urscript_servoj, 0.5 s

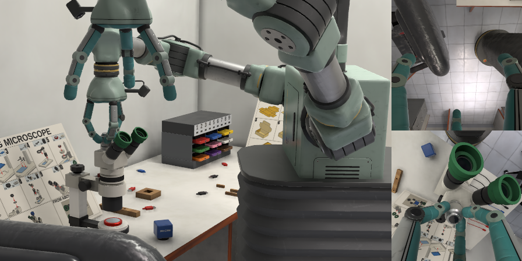R joints 101 25 -83 87 -126 128 137, 530 -115 306, 0 0 -100, 50 87 0, 22, tips 0 -22 147, 9 13 144, -12 15 146. L joints 151 50 -126 76 -120 149 -131, 427 421 505, -1 0 -100, 0 -100 0, 142, tips 0 82 147, 71 -41 147, -71 -41 147. Torso joints 334. Base. Camera 318 1349 638, 0 -98 -21, -100 0 2
servoj([1.7689, 0.4378, -1.4451, 1.5125, -2.2050, 2.2376, 2.3933]) # right
rq_move(216) # right
set_thumb([0.000, -0.022, 0.147]) # right
set_index([0.009, 0.013, 0.144]) # right
set_middle([-0.012, 0.015, 0.146]) # right
servoj([2.6343, 0.8703, -2.1982, 1.3209, -2.0876, 2.6028, -2.2871]) # left
rq_move(0) # left
set_thumb([0.000, 0.082, 0.147]) # left
set_index([0.071, -0.041, 0.147]) # left
set_middle([-0.071, -0.041, 0.147]) # left
set_torso([0.334])
set_base([0.000, 0.000, 0.0000])

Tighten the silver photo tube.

servoj([1.7839, 0.4379, -1.4462, 1.5019, -2.2013, 2.2451, 2.3852]) # right
rq_move(201) # right
set_thumb([0.000, -0.027, 0.147]) # right
set_index([0.013, 0.015, 0.143]) # right
set_middle([-0.016, 0.018, 0.145]) # right
set_base([0.000, 0.000, -0.0001])
